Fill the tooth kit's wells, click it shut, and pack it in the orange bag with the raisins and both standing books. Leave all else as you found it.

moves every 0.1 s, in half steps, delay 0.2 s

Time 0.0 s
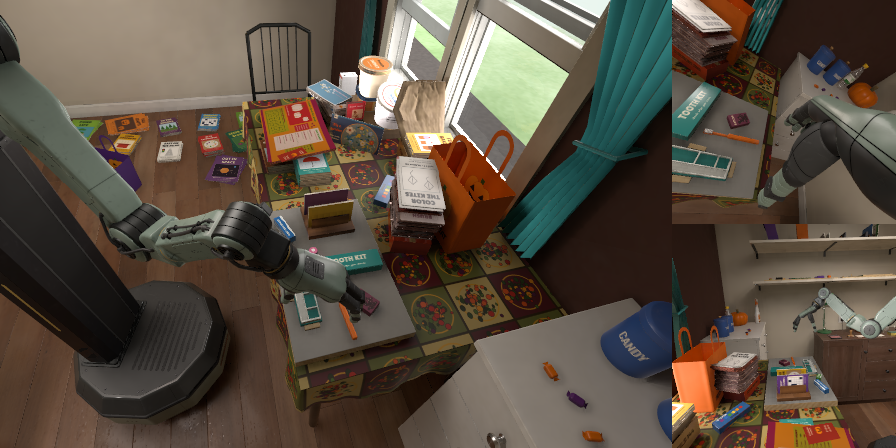C549 R508661335500600500600500500116t519487648i527625649m505626650r484626645e413651363

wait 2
Ri501500500m501500500r500488501
Ri502500500m502500500r500451492
Ri503500500m502500500r502431465
Rm502500500r503444438
Rr504476447
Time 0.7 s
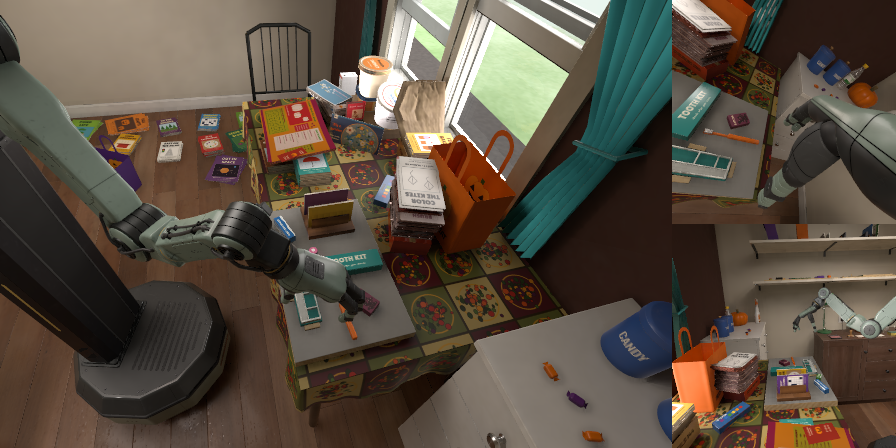C549 R508661335500600500600500500116t519487648i529625649m507626650r483588642e413651363

hold
hold
R500502503i500499500
R499512520500498500500t500504501i500494501m500496500
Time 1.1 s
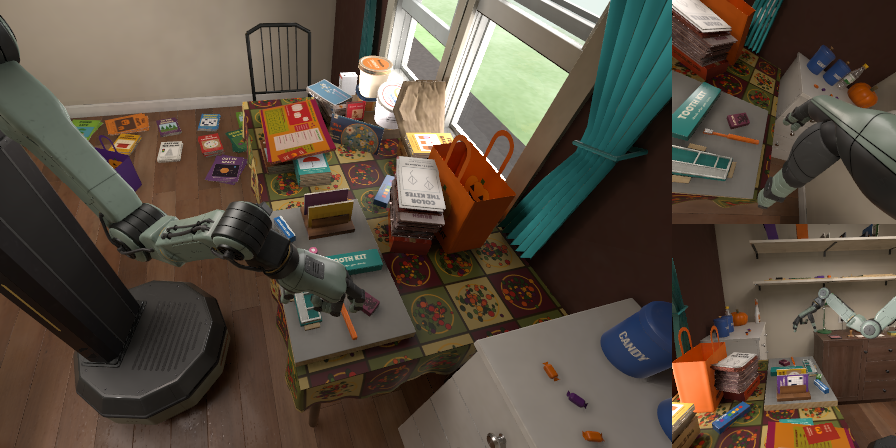C549 R508661335500600500600500500116t519487647i530625649m508626650r487549581e413651363

R496524541500494500500t500507501i500491501m500493500
R495538566500490500500t500509501i500490500m500490500
R492552587500488500500t500510500i500490500m500490500
R492558600500488500500t500510500i500490500m500490500
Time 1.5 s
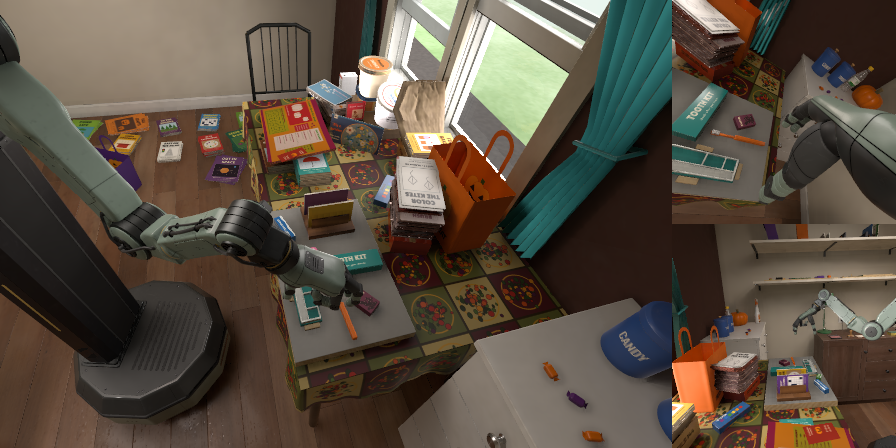C549 R507665341500600500600500503107t520493649i530616650m508620650r487549580e412653366

R491562604500486500500t500510500i500490500m500490500
R491562604500486500500t500510500i500490500m500489500
R491564604501486499500t500511500i500490500m500489500
R492562603503486500500t500511500i500489500m500489500
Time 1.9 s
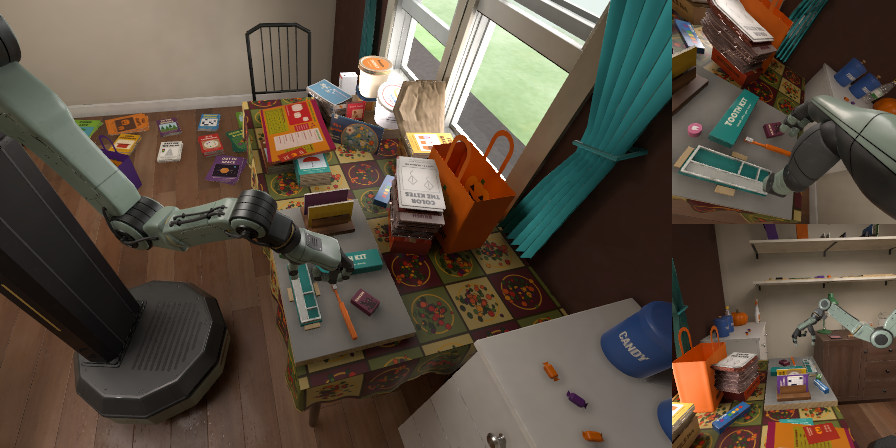C549 R505680366500600499599500514077t520507649i530601650m508605650r487549580e402661379

R492562603501486501500t500510500i500489500m500490500
R492560600500486500500t500510500i500495500m500490500
R492554590501488499500t500509500i500495500m500495500
R493540570501492499500t500502500m500495500
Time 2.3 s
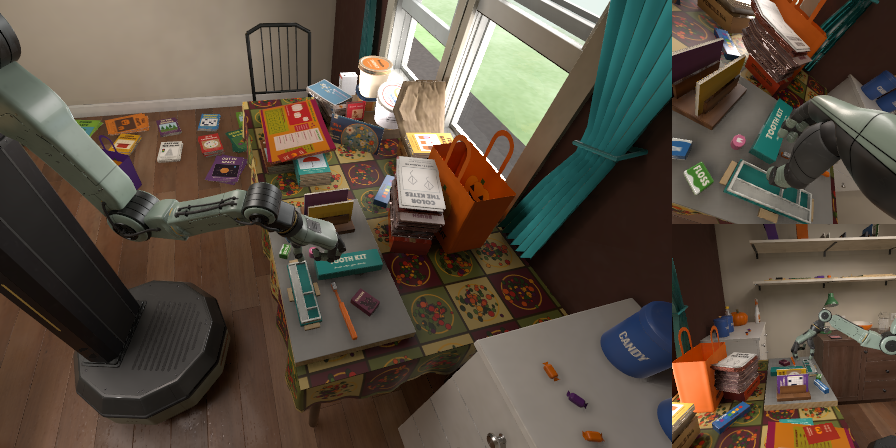C549 R503693389499600499597501524050t520521649i530589650m508591650r487549580e395665387

R494526545501494499500t500503500
R497512521t500505499i500497499m500496499r500500499
Rt500501500i501500500m500499500
Rt499500500
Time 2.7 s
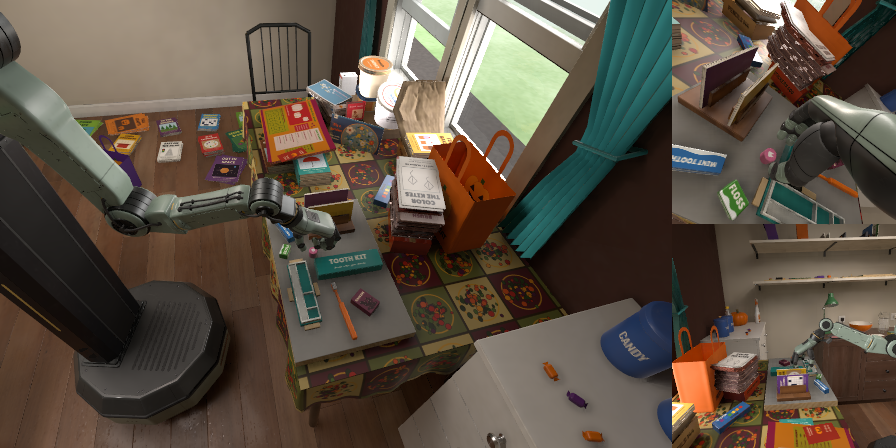C549 R502700400500600500596500529042t520525649i530586650m508586650r487549580e392666390

R501500499t500499500i500501500
hold
R500500500
hold
hold
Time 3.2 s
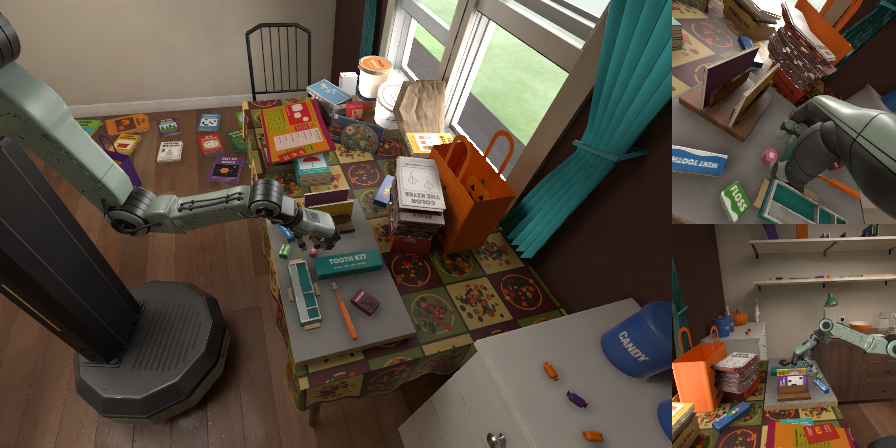C549 R502700400500600500596500529040t520527648i531585650m508585650r487549579e392666390

R499512501
R500524503
R500530503
R500530503
R499530501
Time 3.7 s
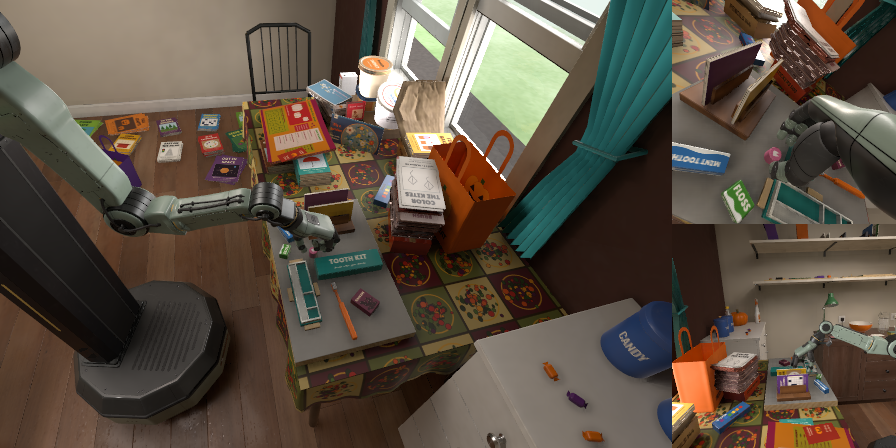C549 R502703400500600500596500529040t520527648i531585650m508585650r487549579e392666390

R500524500
R499514499
R500504500
R500500500
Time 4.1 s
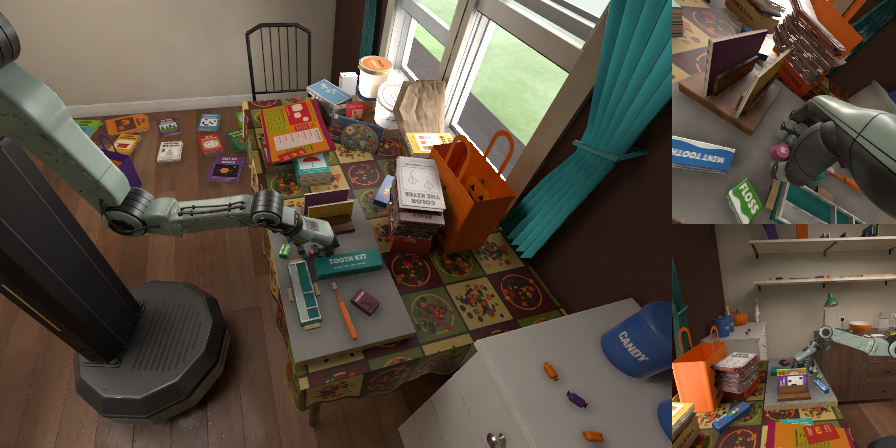C549 R502709401500600500596500529040t520527648i531585650m508585650r487549579e390666390

Rt500501500i500499500m500498500
Rt500505500i500496500m500495500
Rm500495500
Rt500504500i500496500m500495500
Rt500503500i500496500m500495500
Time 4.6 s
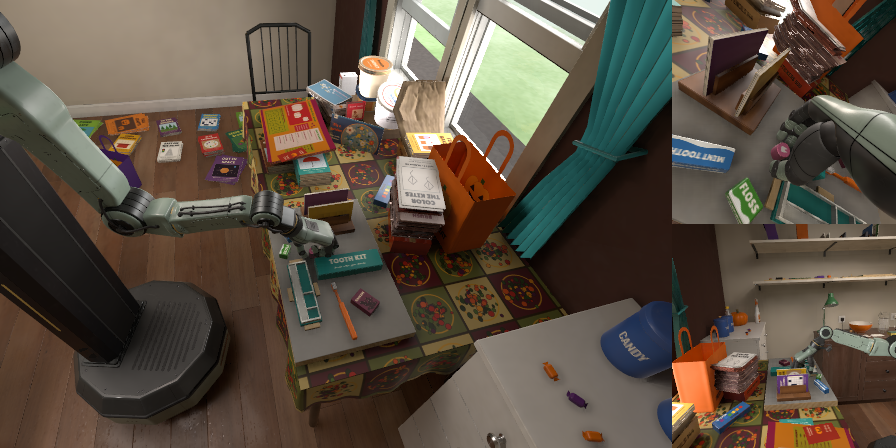C549 R502709400500600500596500529033t520530648i531582650m508581650r487549579e390667390

Rt500503500i500496500m500495500
Rt500503500i500496500m500495500
Rt500504500i500496500m500495500
Ri500496500m500495500
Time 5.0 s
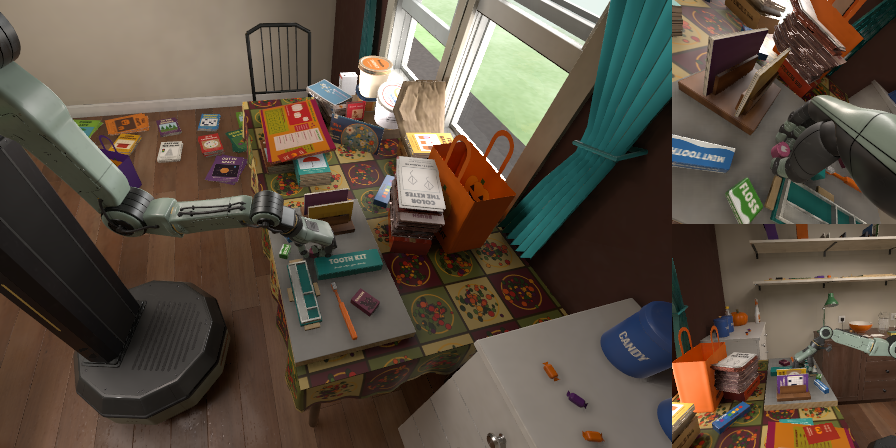C549 R502709400500600500596500529024t520534648i531577650m508575650r487549579e390667390

Rt499499500i500496500m500499500
Rt500502499i500499500m500499499
Rt500508498i500499499m500497498r500500498
Rt501513497i499497499m500495498r500500496
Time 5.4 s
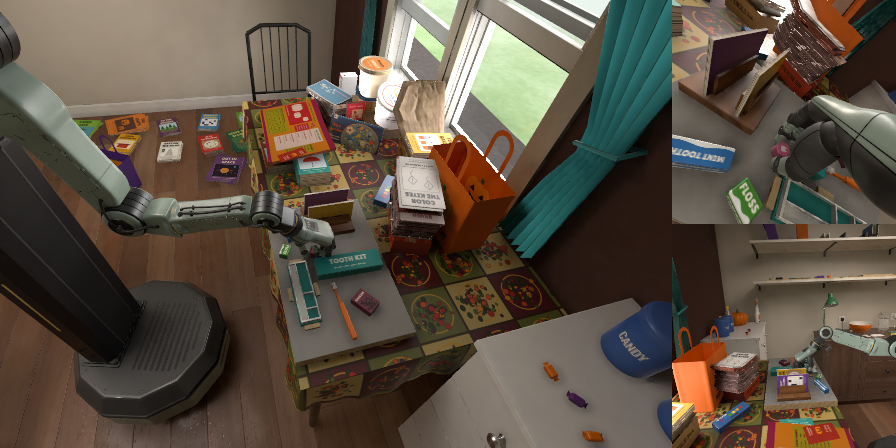C549 R502709401500600500596500529021t520534649i531574650m508572650r487549579e390667390

Rt501511498
Ri499495499m500494498r500500497
Rr500500497
Rt501510497r500500497
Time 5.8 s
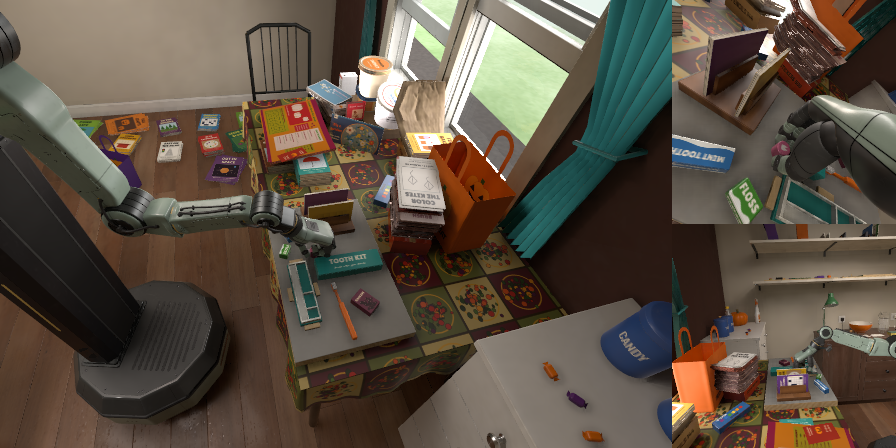C549 R502709400500600500596500529018t520537648i530575650m508572650r487549576e390667390

Rr500500497
Rt501511497i499495498r500501497
R500496500i499494498r500501497
R500480500r500501497
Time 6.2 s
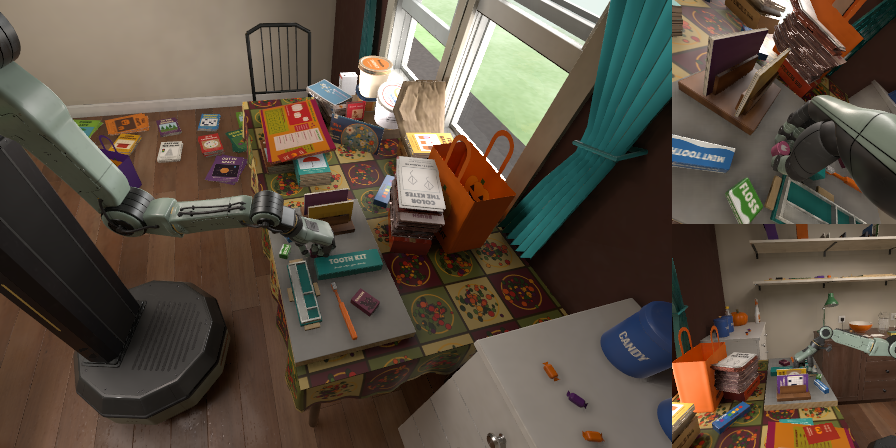C549 R502709400500600500596500529018t520537648i530575650m508572650r487549572e390667390

R501462499r499501498
R501452492
R501452480r500502499
R504468456
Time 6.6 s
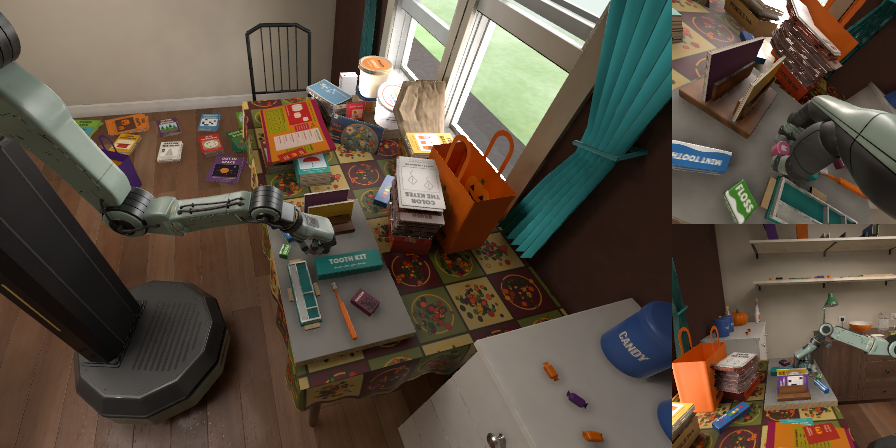C549 R502702400500600500596500529018t520537648i530575650m508572650r486550568e391666390

R504486432
R504496408
R507498390
R509500383
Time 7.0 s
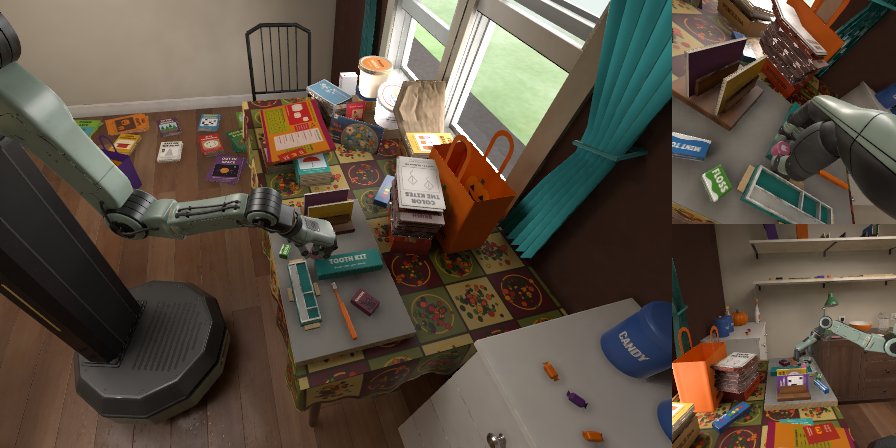C549 R503698389500600500596500529018t520537648i530575650m508572650r487552567e393665387

R507502384
R506500396
R504502411
R504510438
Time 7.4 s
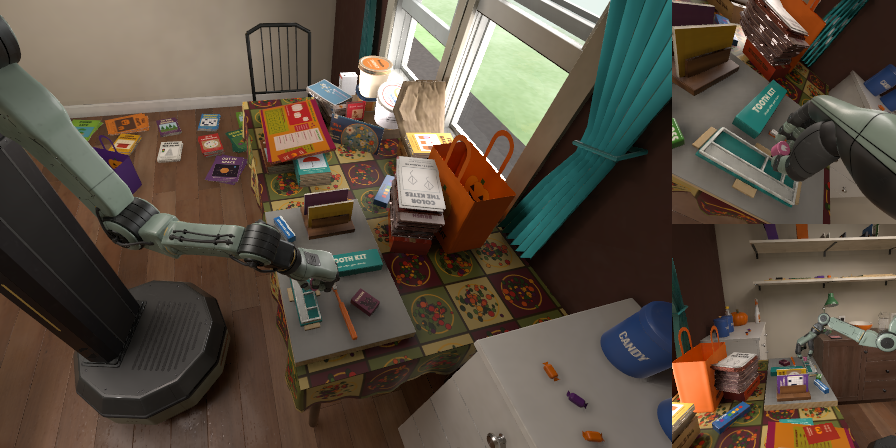C549 R505698361500600501596500529018t520537648i530575650m508572650r487552567e399662376

R502520466
R501526486
R499524496
R500514500
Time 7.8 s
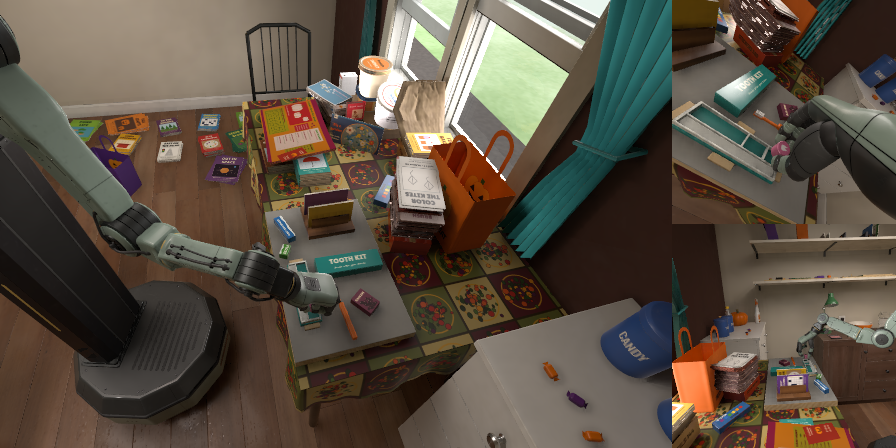C549 R505702351500600501596500529018t520537648i530575650m508572650r487552567e401660372

hold
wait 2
R499500501
hold
hold
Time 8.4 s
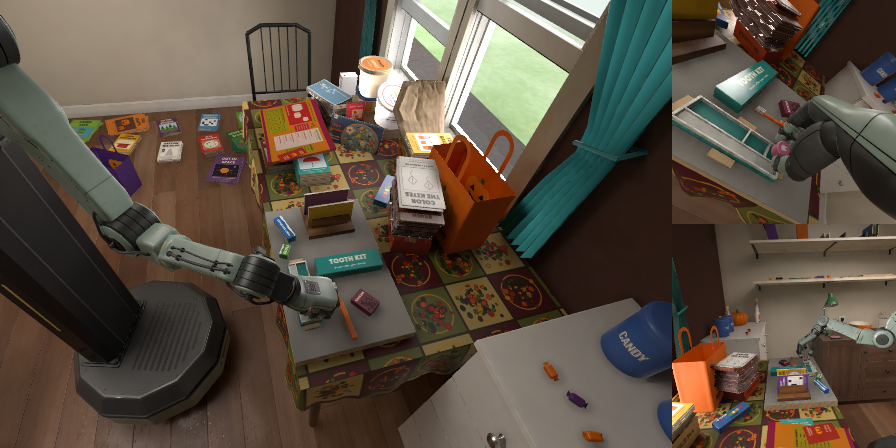C549 R505704351500600500596500529018t520537648i530575650m508572650r487552567e400661373

hold
R499504499
R499508499
R500512500
R500512500
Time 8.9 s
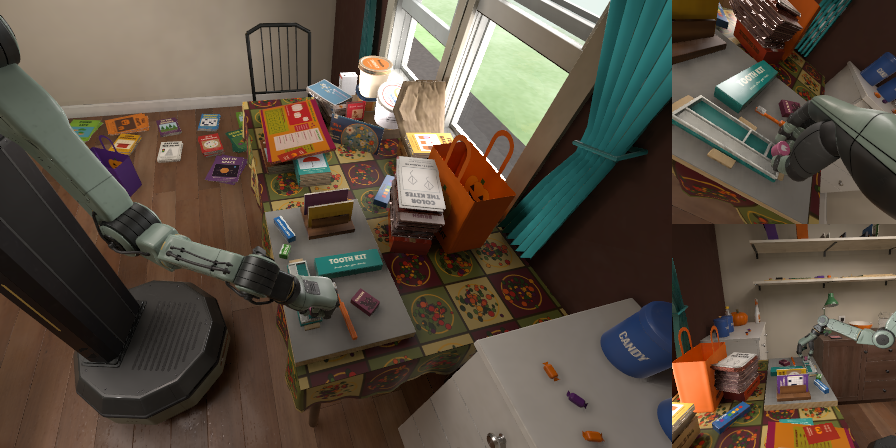C549 R505704351500600500596500529018t520537648i530575650m508572650r487552567e400661373

hold
R497508500
hold
hold
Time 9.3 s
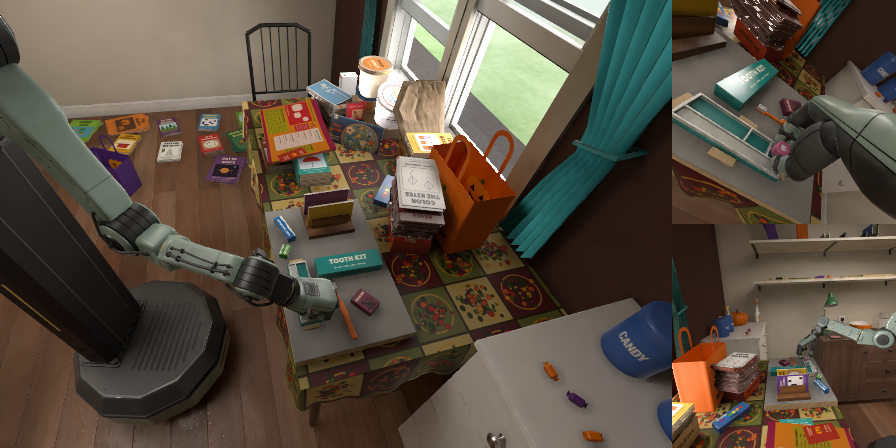C549 R505705351500600500596500529018t520536648i530574650m508571649r487552567e400661373

hold
Rt500506498i500497499m500497499
Rt500499500i500499500m500499500
Ri500501500m500501500
hold
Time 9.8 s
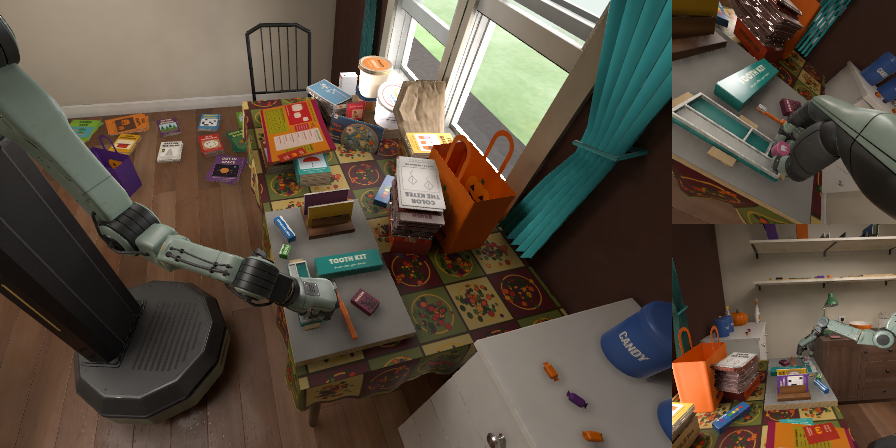C549 R505705351501600500596499529019t520535648i531574650m508571649r487552567e400661373

Rt500501500i500502500m500502501
Rt500499500i500502500m500502501
Rt500496500i500505500m500507501r500500501
Rt500494500i500505500m500512501r500498505
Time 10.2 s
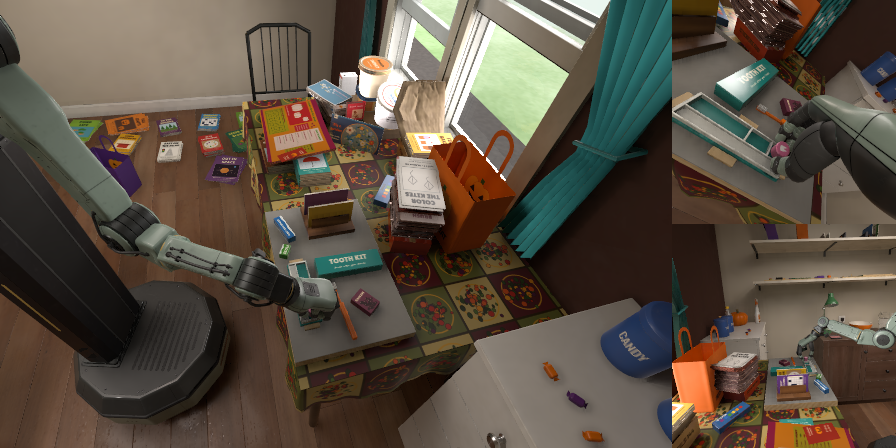C549 R505705351501600500596499529022t520534649i531576650m508572649r487552567e400661373

Rt499496500i500504500m500514502r500499506
Rt499499500m500513502r500499506
Rm500504501r500499506
Rm500497500r500498505
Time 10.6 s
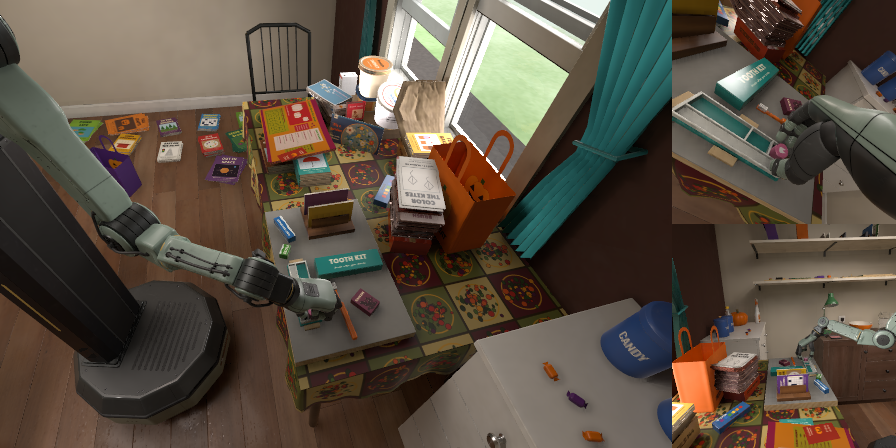C549 R505706351500600500596500529034t520531648i531582650m508586650r487551574e400661373

Rr500498504
Rm500497500r500499502
Rt499498500
hold
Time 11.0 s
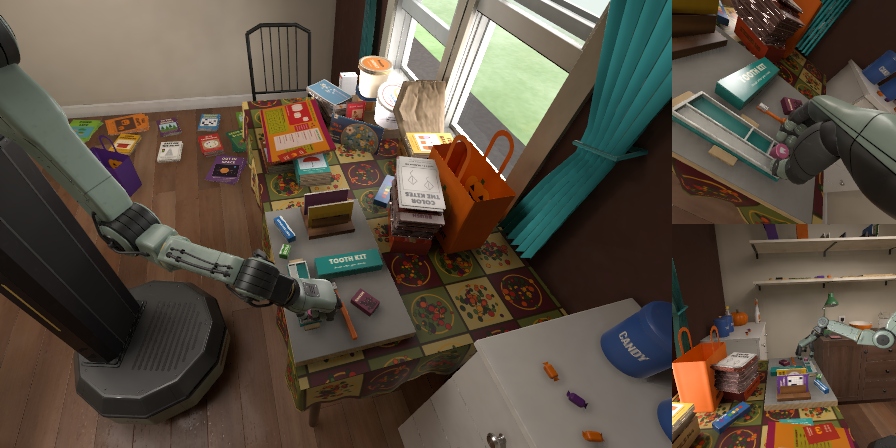C549 R505706351500600500596500529033t519530648i531582650m508582650r487548580e400661373

hold
R500478500t500498501
R504458499t500500501i500499501m500498500
R521460497500498500500t500501500i500501500m500499500
R540476497500496500500t501507498i500497499m500496499r500500499
R566492493500494500500t500503500i500498500m500499500r500500501
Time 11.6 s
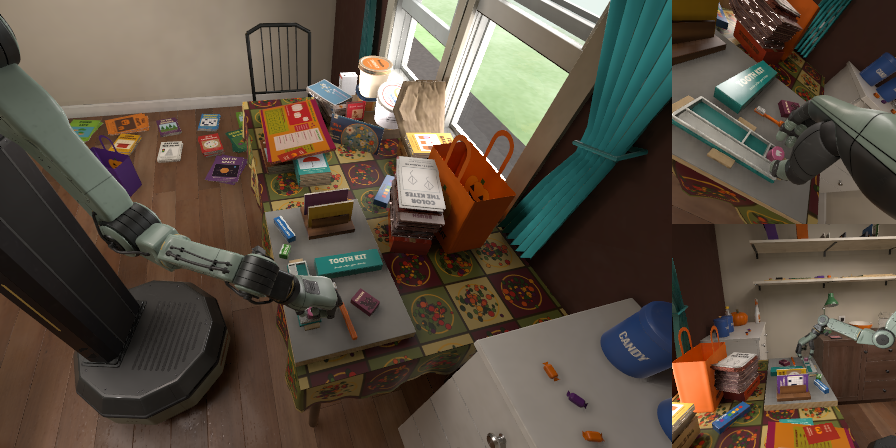C549 R505702351500600500596500529034t519529649i531582650m508582650r487548580e401660372

R581504489500492500500t500504500i500498500m500499500r500500499
R579506489500492500500t500507499i500497499m500497499r500501497
R563504492500494497500t500499500i501500500m501500500r500500501
R541500495500496497500i500501500m500501500r500500502
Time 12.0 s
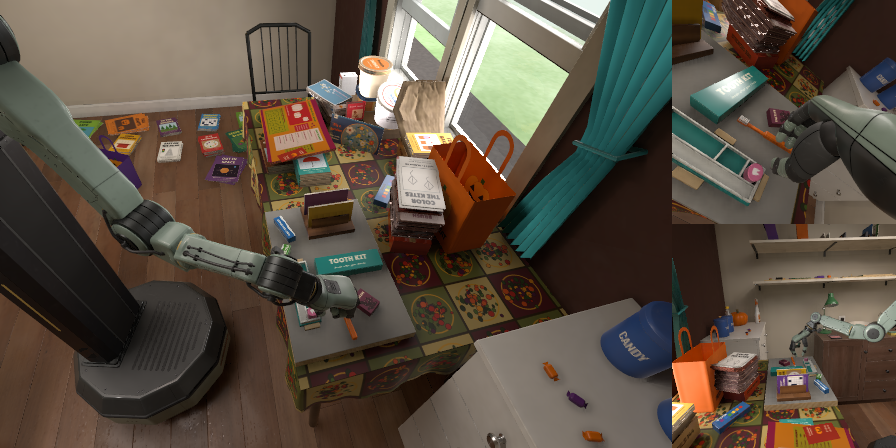C549 R518699350499600500594500533028t520533649i531580650m508580650r487548580e413652368

hold
R503500500
hold
R500500500
